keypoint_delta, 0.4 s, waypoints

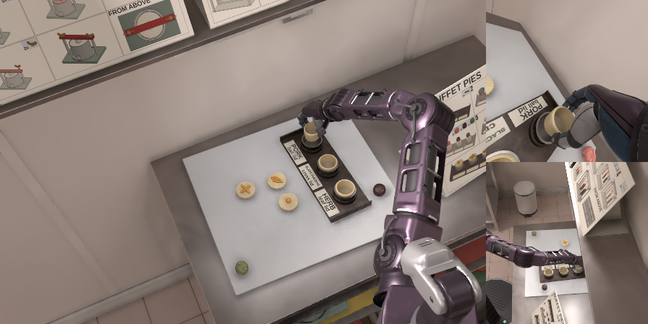R 83 1276 967, 0 100 0, -68 0 74, 43, tips 12 10 104, 20 64 105, 5 65 105, -9 35 51, -18 34 46. Base. Camera 1374, -7 83 56, 100 9 0

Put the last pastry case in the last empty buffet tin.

R499533500490501510510501489t500504500i500498500m500499499r500500500l500500500 B500500500
